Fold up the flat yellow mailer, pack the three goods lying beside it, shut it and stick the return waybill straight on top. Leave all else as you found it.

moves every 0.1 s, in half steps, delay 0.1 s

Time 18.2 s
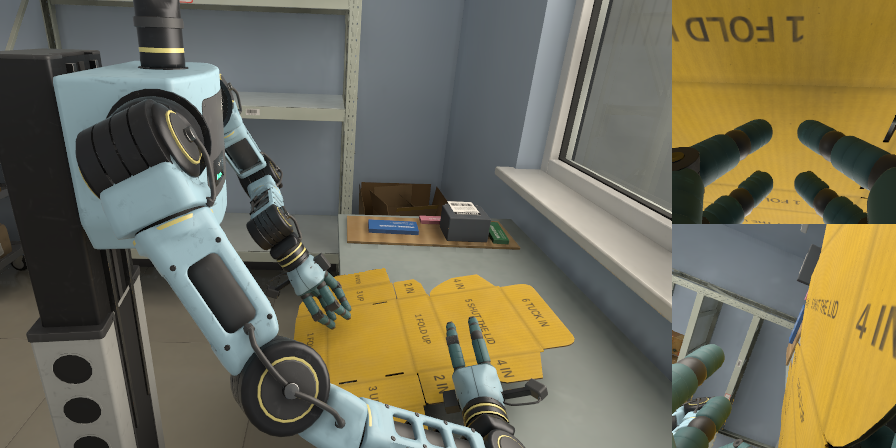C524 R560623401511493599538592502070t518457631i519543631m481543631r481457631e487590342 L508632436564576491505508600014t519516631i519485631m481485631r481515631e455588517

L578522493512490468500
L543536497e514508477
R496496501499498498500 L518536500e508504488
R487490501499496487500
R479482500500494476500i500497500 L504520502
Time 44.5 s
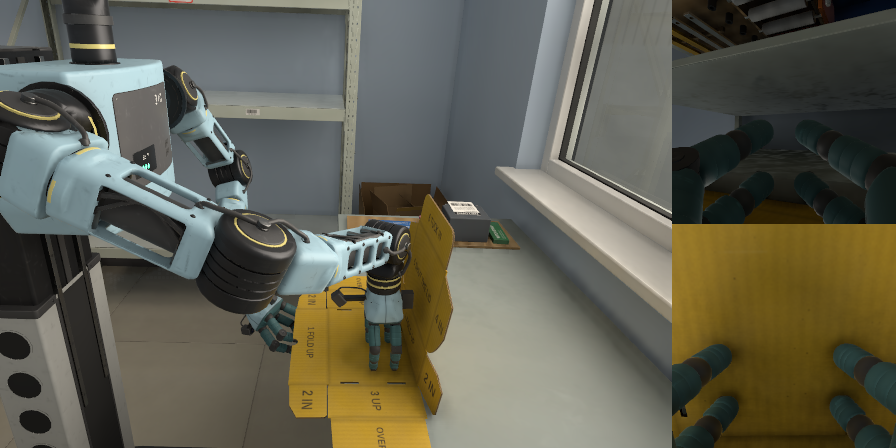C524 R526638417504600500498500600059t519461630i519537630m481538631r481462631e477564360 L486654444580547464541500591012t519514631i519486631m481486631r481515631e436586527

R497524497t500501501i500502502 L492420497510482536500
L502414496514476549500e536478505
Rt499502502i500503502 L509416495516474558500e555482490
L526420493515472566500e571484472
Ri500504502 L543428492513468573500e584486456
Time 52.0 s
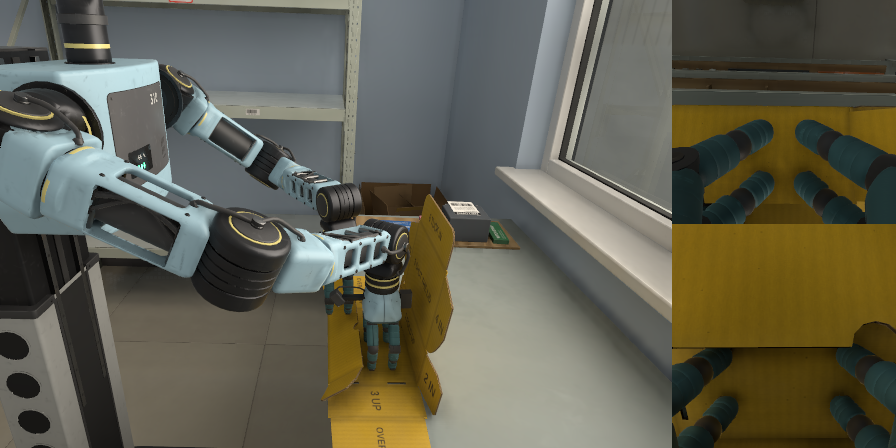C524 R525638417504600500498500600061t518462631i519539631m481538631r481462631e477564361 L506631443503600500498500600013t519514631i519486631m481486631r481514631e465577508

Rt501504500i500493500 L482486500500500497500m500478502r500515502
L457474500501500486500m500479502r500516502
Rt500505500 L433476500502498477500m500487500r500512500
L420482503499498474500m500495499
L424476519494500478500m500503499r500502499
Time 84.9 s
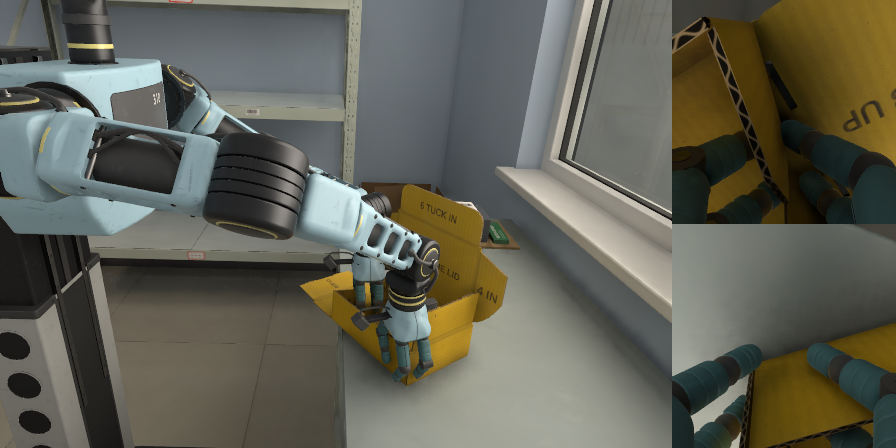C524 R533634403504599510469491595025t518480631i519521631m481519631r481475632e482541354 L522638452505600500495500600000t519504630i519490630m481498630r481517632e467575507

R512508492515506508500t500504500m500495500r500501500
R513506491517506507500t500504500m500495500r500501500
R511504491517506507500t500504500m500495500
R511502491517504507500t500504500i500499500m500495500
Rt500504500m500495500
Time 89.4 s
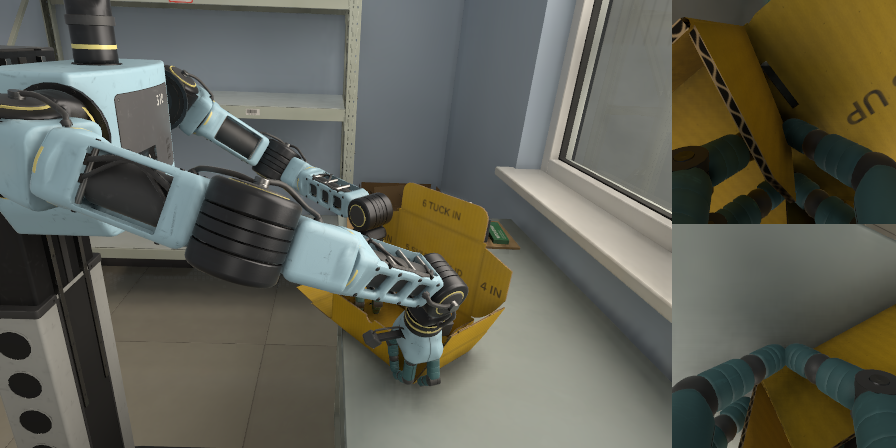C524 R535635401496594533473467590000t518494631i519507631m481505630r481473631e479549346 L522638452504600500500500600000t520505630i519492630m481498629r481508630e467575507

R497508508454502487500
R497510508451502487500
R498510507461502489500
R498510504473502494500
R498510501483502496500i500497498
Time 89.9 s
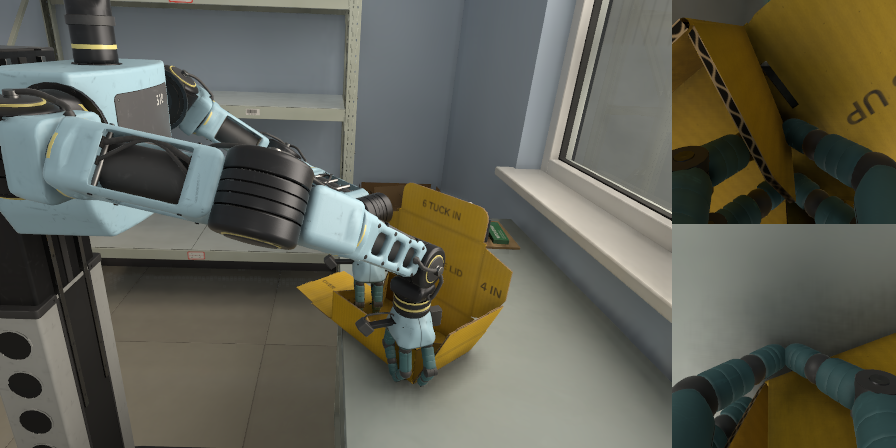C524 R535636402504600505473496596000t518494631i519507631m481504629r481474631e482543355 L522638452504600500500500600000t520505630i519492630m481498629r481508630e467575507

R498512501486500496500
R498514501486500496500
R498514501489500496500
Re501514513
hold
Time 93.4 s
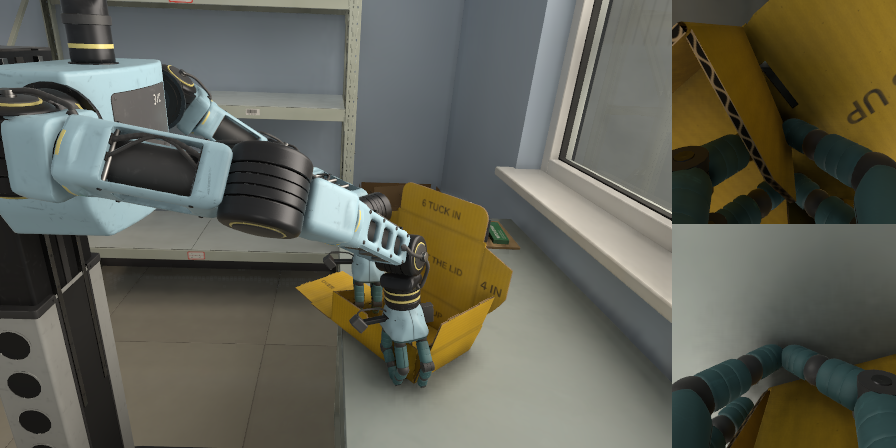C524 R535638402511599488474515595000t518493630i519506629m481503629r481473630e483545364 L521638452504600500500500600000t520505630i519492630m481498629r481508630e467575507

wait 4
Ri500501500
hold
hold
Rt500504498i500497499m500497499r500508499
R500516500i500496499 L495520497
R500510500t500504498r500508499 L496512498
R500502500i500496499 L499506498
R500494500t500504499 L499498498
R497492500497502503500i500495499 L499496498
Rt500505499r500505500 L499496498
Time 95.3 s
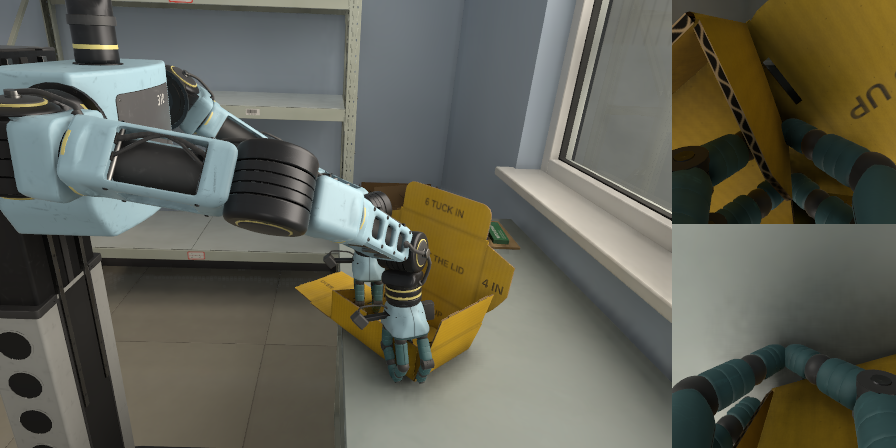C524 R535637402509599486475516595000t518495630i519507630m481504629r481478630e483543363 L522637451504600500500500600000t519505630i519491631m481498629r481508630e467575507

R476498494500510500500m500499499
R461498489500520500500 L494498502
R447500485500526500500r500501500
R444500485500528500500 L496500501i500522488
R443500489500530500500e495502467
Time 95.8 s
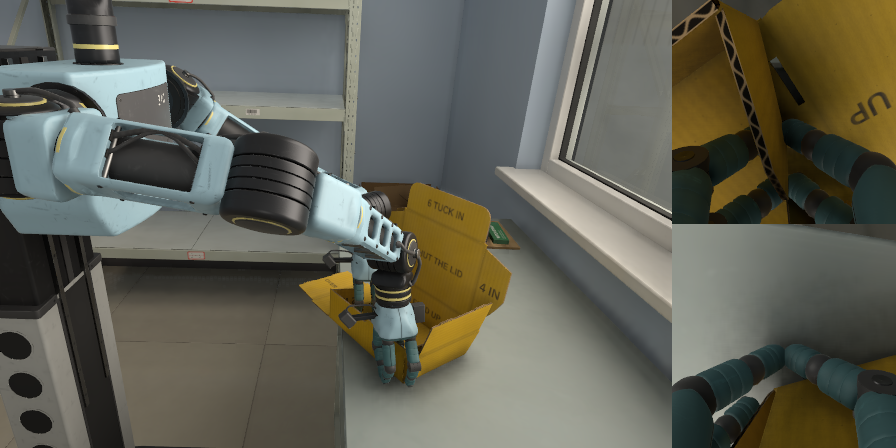C524 R529637401508599485485516598000t518494630i519507630m481506630r481476630e483541360 L521637452504600500500500600000t519505630i519491631m481498629r481508630e467575508

R444500491498530501500 L496502498
R444500493500530503500 L494500500
R442500495501530502500
R442500500500530500500 L496500501
R442500500500530500500i500497499
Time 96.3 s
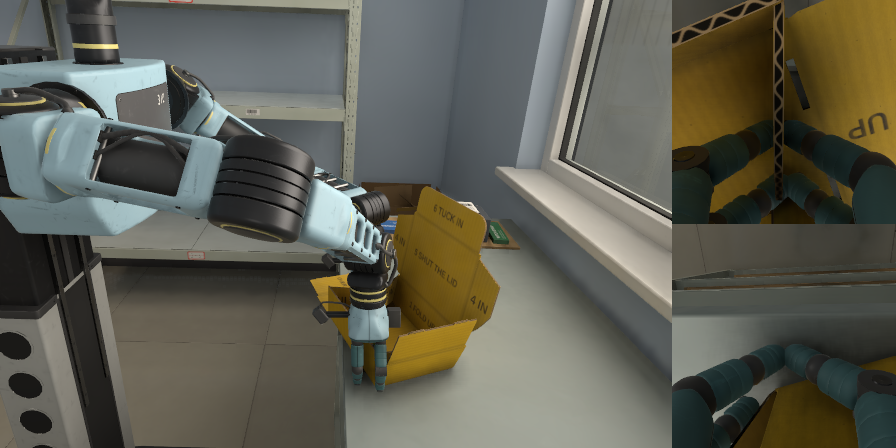C524 R517637399504599484506515599000t518494630i519507630m481506630r481476630e482540353 L521637452504600500500500600000t519505630i519491630m481497629r481508630e467575508

R442500503498528501500 L496500501
R443500505498528501500e500494497
R444500509500530500500 L496500498
R445500510500530500500 L496500498
R444498512501530502500
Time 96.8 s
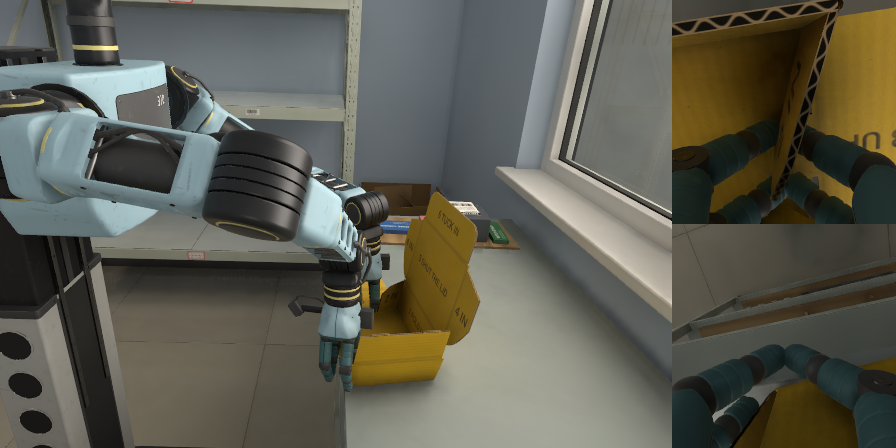C524 R505637400501599483527516595000t518494630i519507630m481506630r481476630e481539351 L520637452504600500500500600000t518505630i519491630m481497629r481508630e467575508

R450498512500526503500
R464498507498518501500 L497500500t501486493i499521488
R481500506
R494500502500502500500 Li499521488
Li499521488m499517490
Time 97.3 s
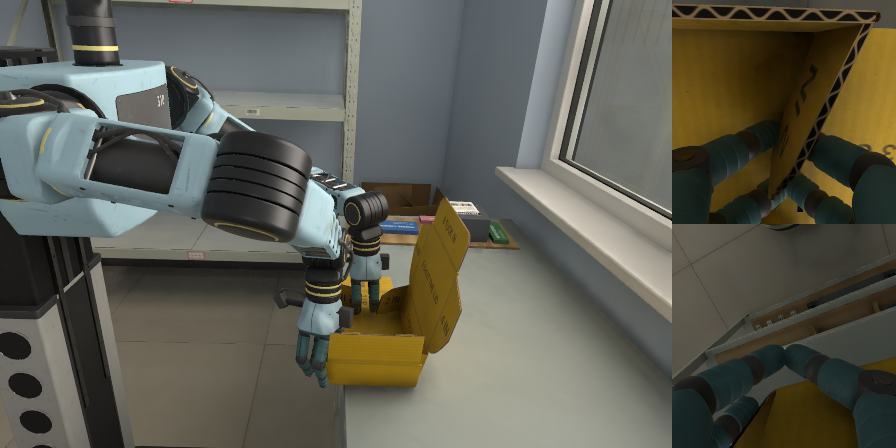C524 R498637402499599483540516590000t518494630i519507630m481506630r481476630e481539351 L520637452504600500500500600000t518505630i519491630m481497629r481508630e467575509

Li498521488m499517490
L497500500i498521488m499517490
R497500500 Li498521488m499517490
Li498521488m499517490
R494498500 Li498521488
R494498500 Li498521488
Lt502486493i498521488
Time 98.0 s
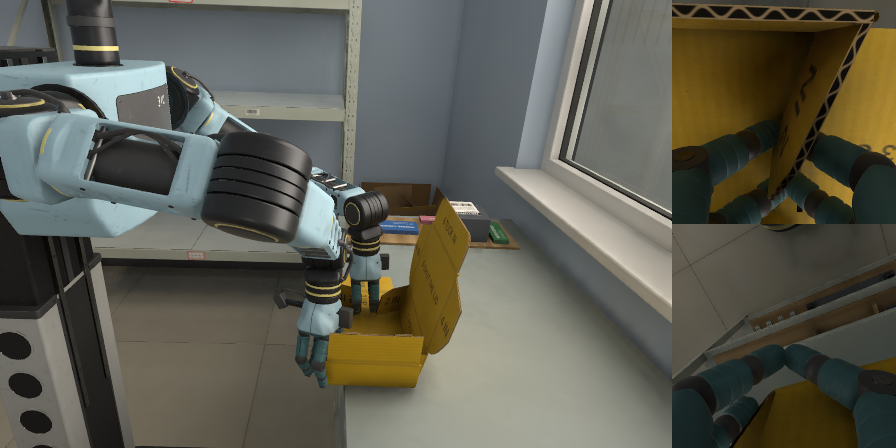C524 R497637402498599484540516590000t518494630i519507630m481505629r481476630e481539350 L520637452504600500500500600000t518505630i519491630m481497629r481508630e466575509

Li498521488
Li498521488
Li498521488
Li497521488m499517490
Li497521488m499517490
Rt500503500i500496499 Li497521488m499517490
Li497521488m499517490
Rt500503499 Li497521488m499517490
Rt500502499i500497499 L494498500t501490496i498514493m499511494r500487494
L486494502t500498499i500503499m500503499r500497499
L477490504500500500500t500501500i500498500m500498500r500501500
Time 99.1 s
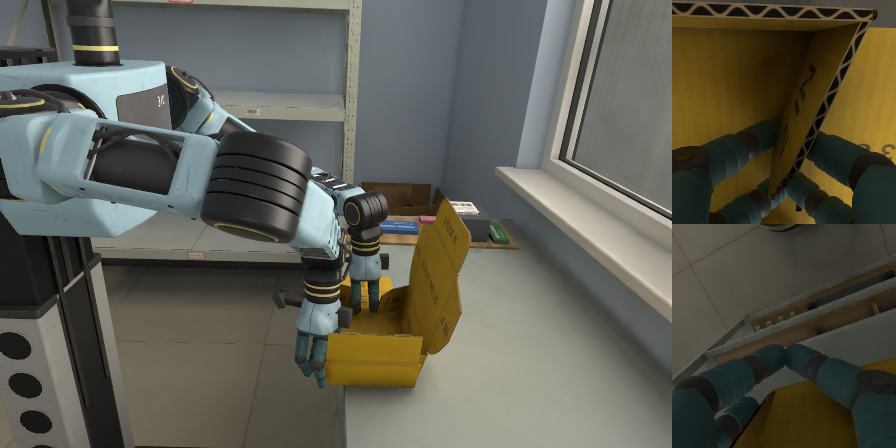C524 R497637402498599484540516590000t518494631i519507630m481505629r481476630e481539350 L520637452504600500500500600000t518505631i519491630m481497629r481508630e466575509

L470486508500502500500t500504500i500497500m500497500r500503500
L470486511t500508500i500494500m500492500r500506500
L469486514t500519500i500484500m500483501r500515501
L475488517t500515500i500488500m500483501r500512501
L483490520i500493500
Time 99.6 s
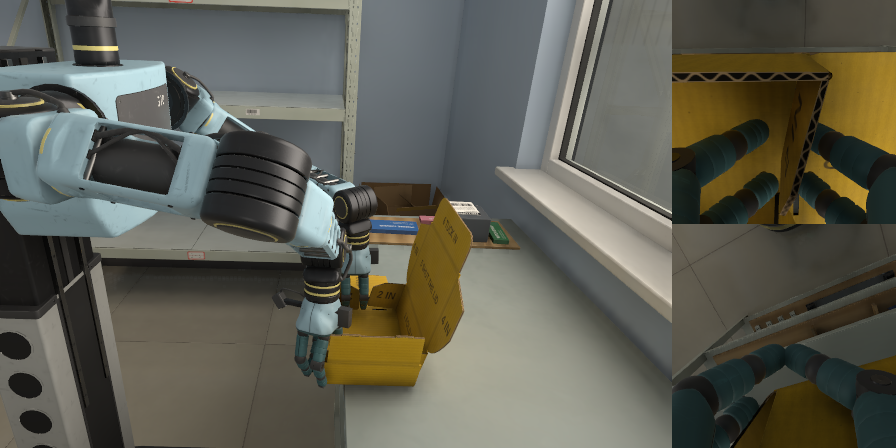C524 R497637402498599484540516590000t518494631i519507630m481505629r481476630e481539350 L514635454505600500501500600023t518519631i519480631m481485630r481518631e464576513

L492492521t500502500
L496496514
Lr500501500
Lm500499500
L498498501
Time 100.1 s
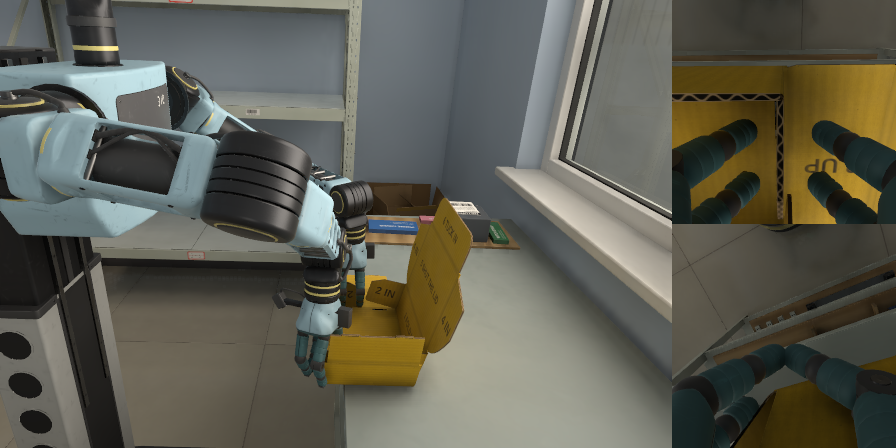C524 R497637402498599484540516590000t518494631i519507630m481505629r481476630e481539350 L513634457504600500501500600032t518524631i519476631m481477631r481524631e462575517

hold
Lt500498500i500502500m500502500r500497500
L504500499500498484500t500495500i500505500m500504500r500495500
L513500499501496465500r500495500
L520500499501496449500t500495500i500505500m500504500r500495500
L523500499501496443500t500495500i500505500m500504500r500495500
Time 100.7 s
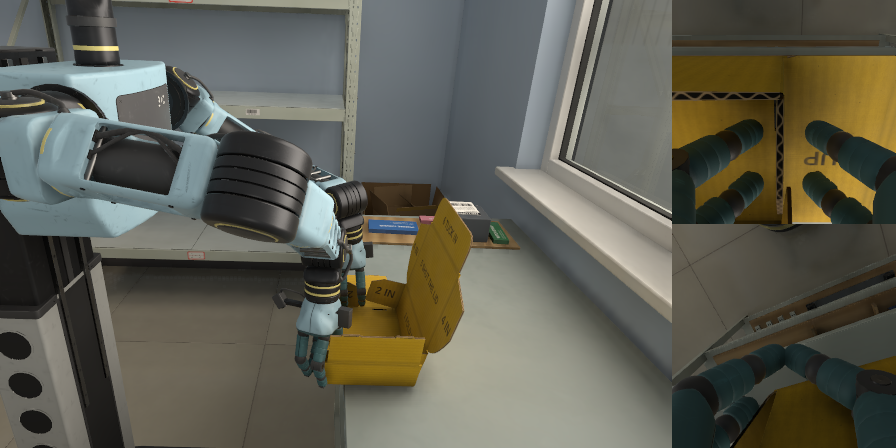C524 R497637402498599484540516590000t518494631i519507630m481505629r481476630e481539350 L514634457515599501500500600023t518520631i519480631m481480631r481519631e461575518

L516508497499496456500t500495500i500505500m500504500r500495500
L509516498499498474500t500495500i500505500m500504500r500495500
L502518499t500495500i500505500m500504500r500495500
L500512500t500495500i500505500m500504500r500495500
Lt500495500i500505500m500504500r500495500
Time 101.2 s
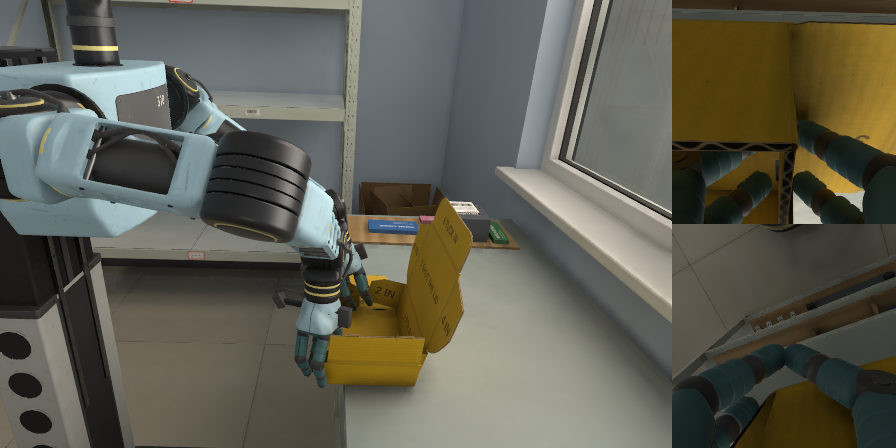C524 R497637402498599484540516590000t518494631i519507630m481505629r481476630e481539350 L518636457538593501498500600008t518512631i519487631m481485631r481512631e457577521

Lt500495500i500505500m500504501r500494500
Lt500495500i500505500m500504501r500494500
Li500505500m500504500
Lt501500500i500501500m500506500
Lt500495498i500507497m500507497r500493497
Lt500489495i500515493m500514493r500485492
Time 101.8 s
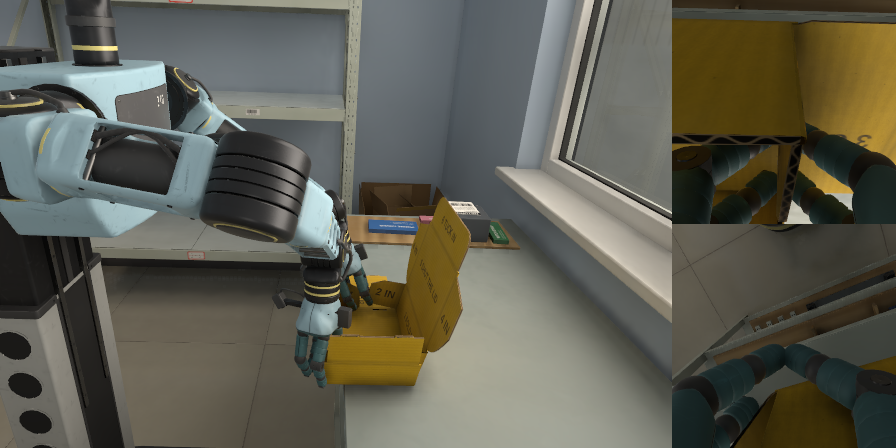C524 R497637402499599484540516590000t518494631i519507630m481506630r481476630e481539350 L518636456538593500498500600000t518507632i519490632m481490632r481507632e457577521

Lt500485491i500523487m500521488r500477486
Lt500485492i500523487m500521488r500477486
hold
Lt500486493i500522488r500478487
hold
L499502498501500507500
L502506487501500528500
L506510479501500550500
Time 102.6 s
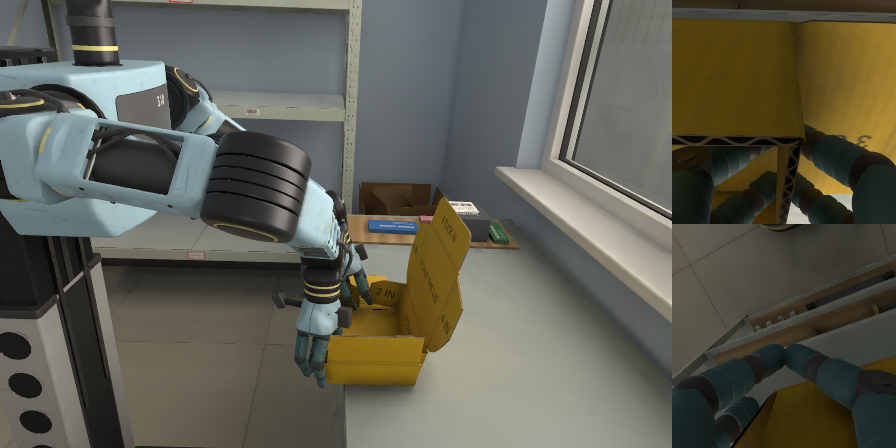C524 R497637402499599484540516590000t518494631i519507630m481506630r481476630e481539350 L518636456537593500498500600000t518505631i519492631m481492631r481505631e457577521

L506514473499500557500
L506518476498500549500
L502522485498500531500
L499526493
hold
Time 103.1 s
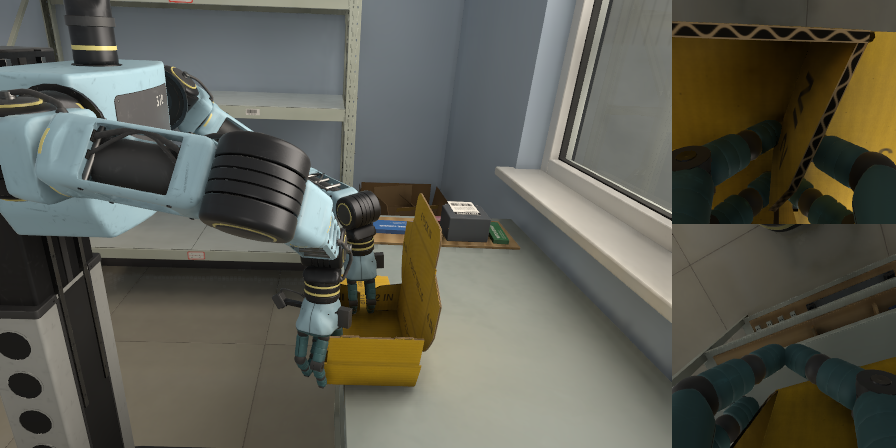C524 R497637402499599484540516590000t518494631i519507630m481506630r481476630e481539351 L518638453507600500498500600000t517505631i519492630m481491631r481505631e465576510

hold
hold
R497496500t500501499i500498499m500498500
R496490501t500491501i500508501m500508502r500497501
R493488501t500475502i500523502m500523502r500490501
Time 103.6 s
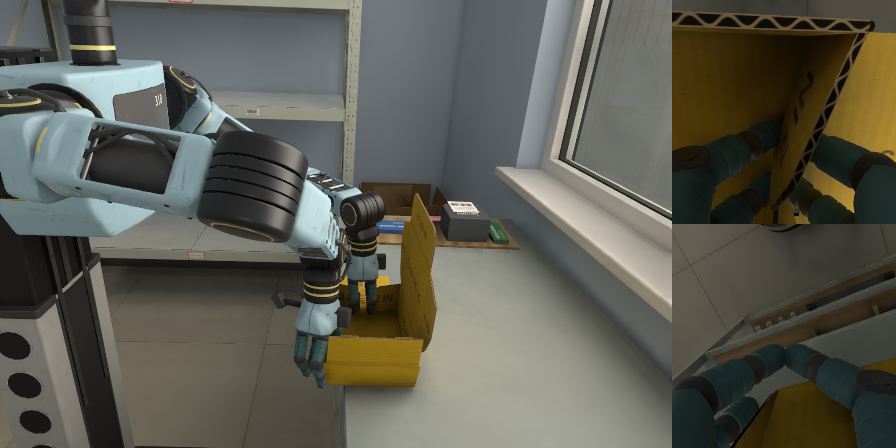C524 R497637402498599484540516590000t518494631i519507630m481506630r481476630e481539350 L518638453505600500498500600000t517506630i519492630m481491631r481505631e466576509

R493482501t500469500i500530500m500530500r500487500
R496458498m500528499r500489500
R499430498m500515499e494454481
R495410494t500497499m500506499r500497500e492442475 Le499502496
R484410488i500502500m500501500e487444466
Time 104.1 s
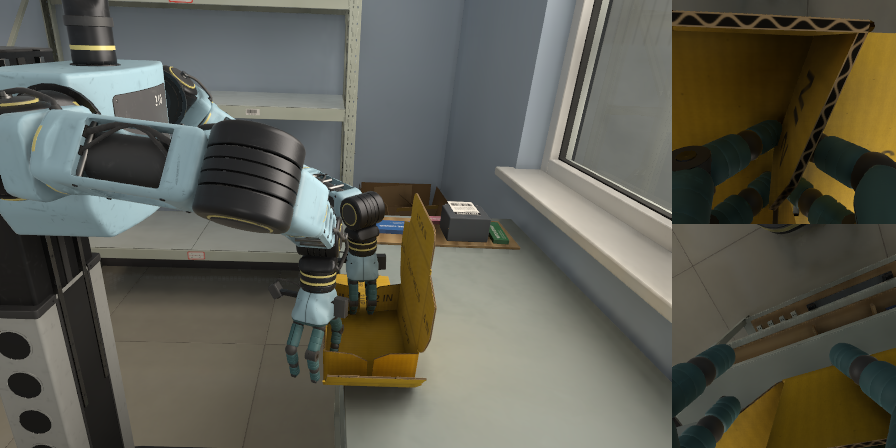C524 R495631402499599484540515590058t518462631i519536631m481537631r481463631e481535348 L518638453505600500498500600000t517506630i519492630m481491631r481505631e466576509

R458436465502496499500e477452446
R439472442505490493500
R446506425516468478500e446490396
R466530421525444462500e416534361
R486548420532432448500e378572339 Le494508500
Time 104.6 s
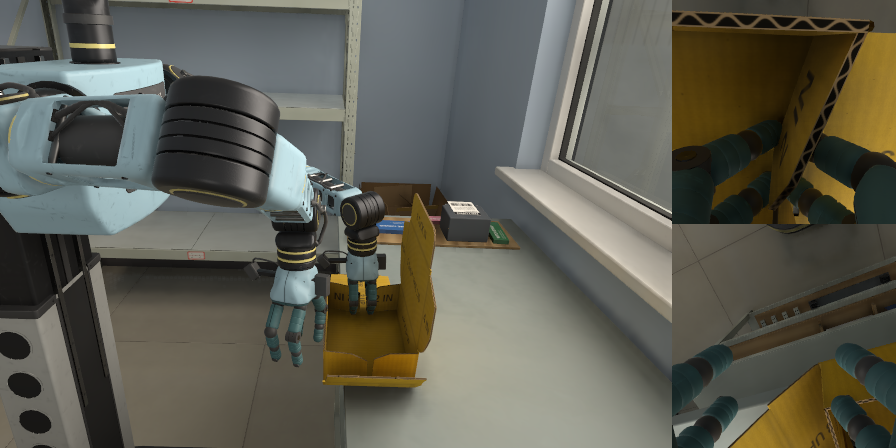C524 R488619394505599487535511593060t518462631i519538631m481539631r481462631e475527336 L518638453505600500498500600000t517506630i519492630m481491631r481505631e466575509

R494560420531436441500e339598340
R497572418522454441500e333598375
R498576419512474447500e353582416
R497558439504490462500e401554456
R499534466e450526480
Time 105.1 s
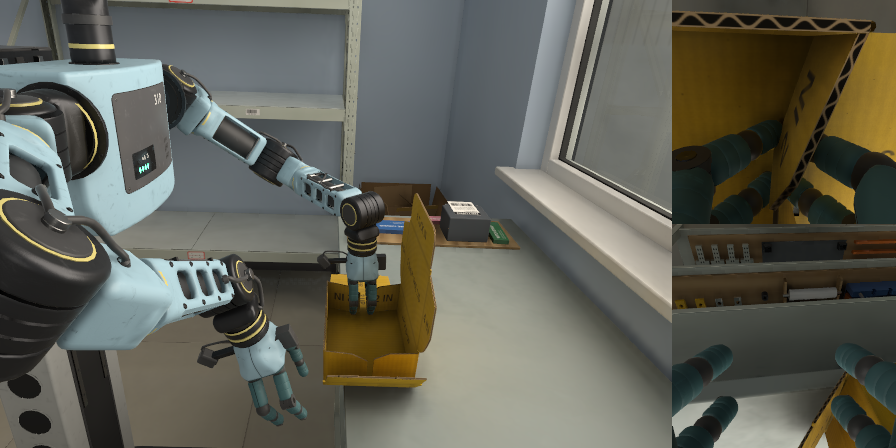C524 R487631378542590514495486599060t518462631i519538631m481538631r481462631e447543307 L518638453505600500498500600000t517506630i519492630m481491631r481505631e466575509

hold
hold
R502502499
hold
R513504481505494503500
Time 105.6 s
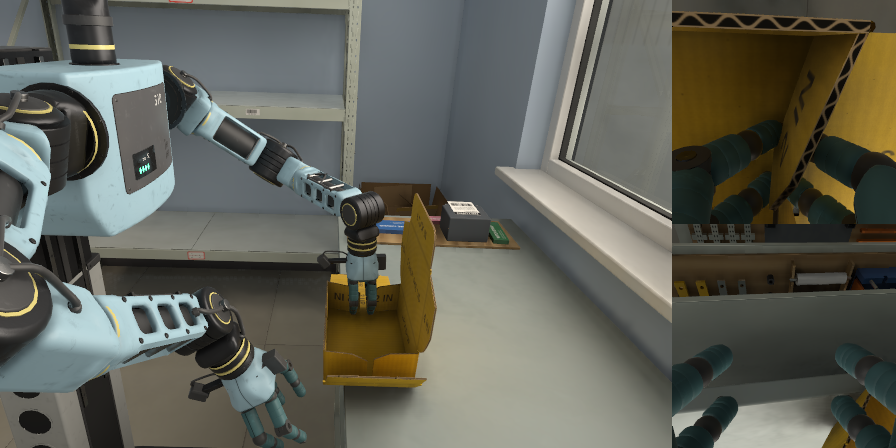C524 R487635374550585515493486599060t518462631i519538631m481538631r481462631e440547305 L518638453505600500498500600000t517506630i519492630m481491631r481505631e466576509

R532508448516484510500e442478476
R561506433525478513500e443476478
R589500446529478515500
R600490484526480512500
R595484521523480512500e564492521
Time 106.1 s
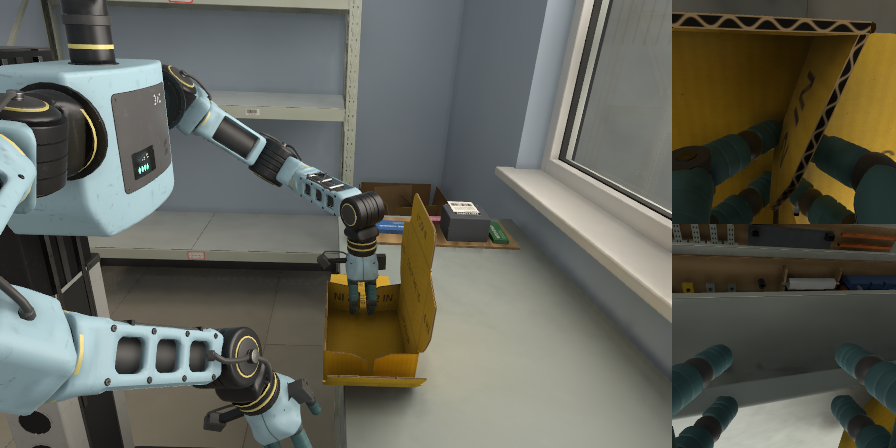C524 R496637365540586532483473595060t518462631i519538631m481538631r481462631e434543302 L518638453505600501498500600000t517506630i519493630m481491631r481505631e466576509

R569482549520478511500
R539484569519478510500
R516486579519476510500
R503488582519472513500
R501482574520468523500
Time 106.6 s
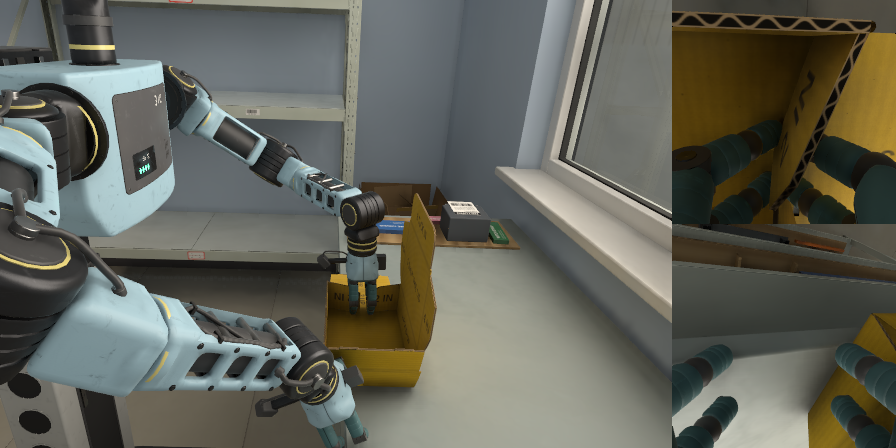C524 R507633377527583549471458586060t518462631i519538631m481538631r481462631e446543307 L518638453505600500498500600000t517506630i519492630m481491631r481505631e466576509

R506464556521466540500
R515446545523474554500
R524432546526486563500
R529444557521506561500
R532472570514522549500
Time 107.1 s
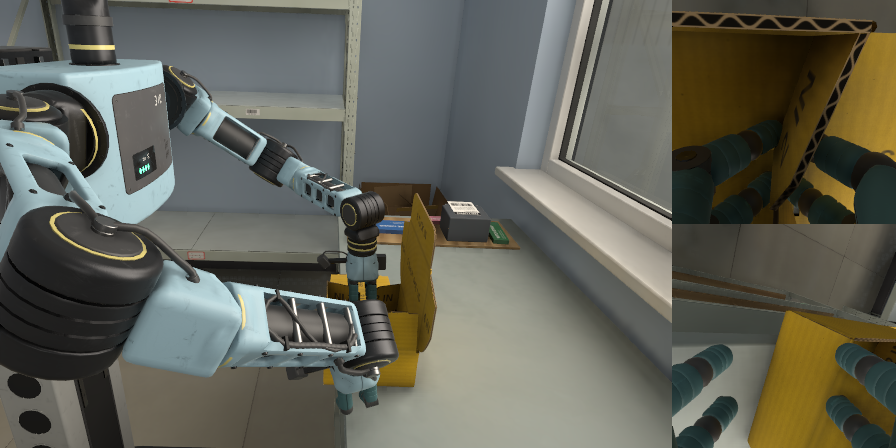C524 R508624388492576564475436573060t518462631i519538631m481533631r481462631e457546314 L518638453505600501498500600000t517506630i519493630m481491631r481505631e466576509

R526506578495534528500m500508500e549498547 L497524497
R513536579474540504500m500511501
R503540561467536489500m500510500
R499528535475524487500m500507500
hold
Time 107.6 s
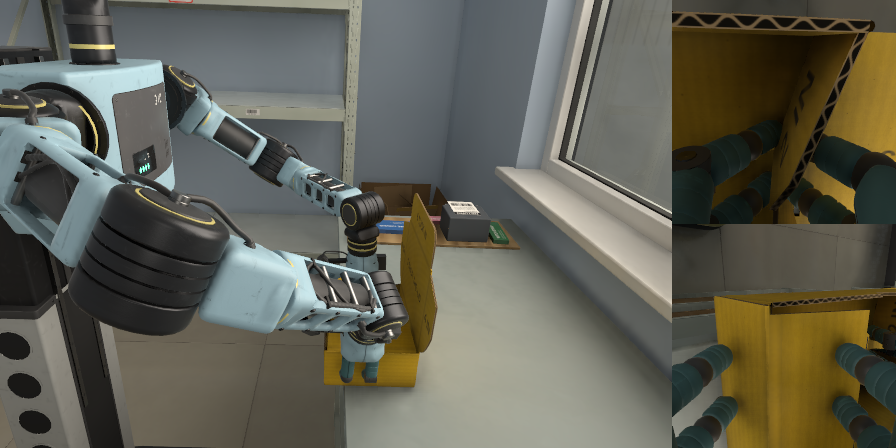C524 R512626402497581559500441581060t518462631i519538631m481540631r481462631e467545323 L518638453505600500498500600000t517506630i519493630m481491631r481505631e466576509

Rm500500501
Rm500497500r500501500
Rt500500501m500496501
R501504502m500494500
R504508502490500501500m500488500r500501500
R507510502479500500500t500501500i500498500m500499500r500502500
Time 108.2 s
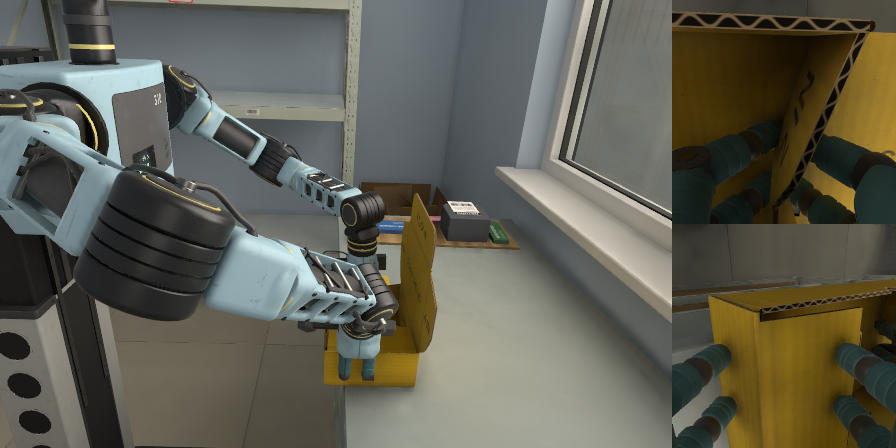C524 R512627403501582557501443582061t518461631i519538631m481540631r481461631e468542324 L518638453505600500498500600000t517506630i519493630m481491631r481505631e466576509

R508514503469500501500t500507499i500490499m500494499r500510499
R511514504466500501500
R513514502466500501500t500507499i500490499m500492499r500510499e533478550
R513512502466500501500i500493500e531482550
R513516502465500499500i500495500m500496500e526496549
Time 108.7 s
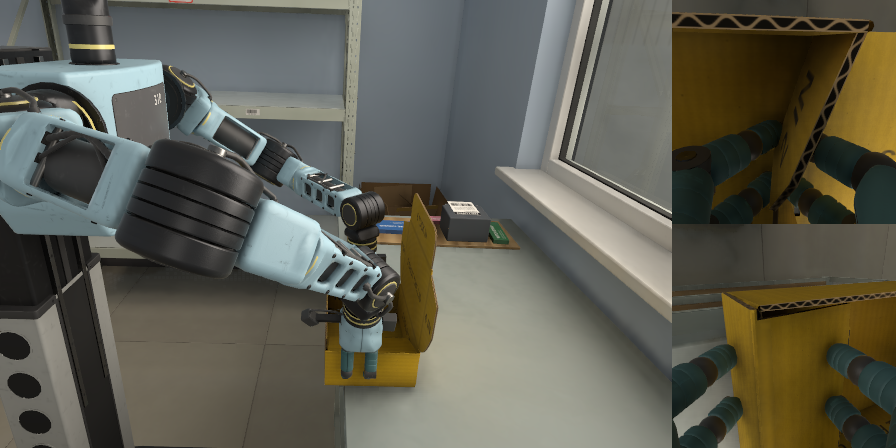C524 R513629403500591541501459591050t518466631i519532630m481534630r481466630e473537332 L519638453505600500498500600000t517506630i519493630m481491631r481505631e466575509

R514520501463500498500r500505500e525500550
R517522501464500495500i500498500e523502551
R516524500462500493500e522508553
R513524499462500493500i500498500e520514554
R513522499465502493500t500506500i500492499m500493499r500508499
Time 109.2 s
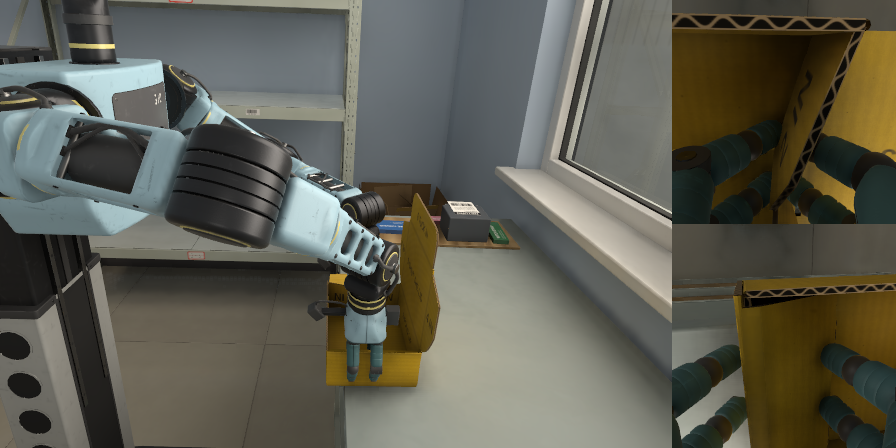C524 R516633403502599516501484599044t518469630i519529630m481530630r481471631e479536342 L519638452505600500498500600000t517506630i519492630m481491631r481505631e466575509

R509516498475502495500m500493499 L497522497500500500500
Rt500506500i500492499m500493499r500507499
Rt500506499i500491498m500492499r500509498
Rt500507499i500490498m500492499r500511498
Rt500508499i500489498m500491499r500512498
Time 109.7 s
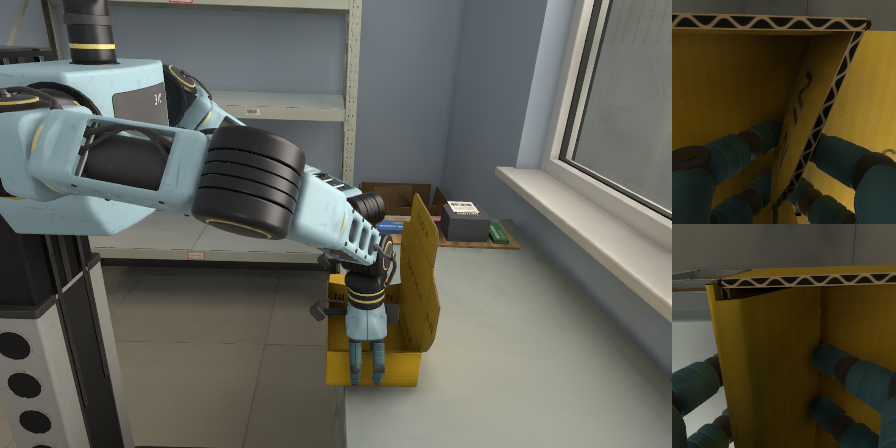C524 R517636402505600500501500600032t518475630i519523630m481524630r481476630e481538349 L519638452505600501498500600000t517506630i519493630m481491631r481505631e466575509

R503502503t500508498i500490498m500492498r500513497
Rt500508498m500493498
hold
R501500502500500500500 L501502502500500500500
hold
hold
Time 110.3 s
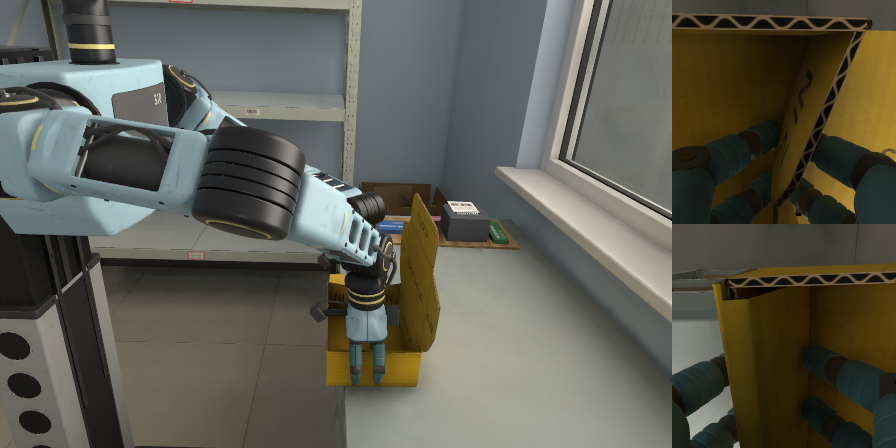C524 R517636402505600499502501600023t519478630i519518629m481518629r481479630e481538349 L519638452505600501498499600000t517506630i519493630m481491631r481505631e466575509

hold
hold
R495500504t500503499i500497499m500499500r500507498 L495514497498500501500t501484491i500524486m500525486r500476485
R494502508500498500500t500501500i500499500m500501501r500503499 L490524495t501482490i500526484m500526484r500474483
Rt500500501i500501501m500503501r500501500 L490526495497500503500i500527484m500527484
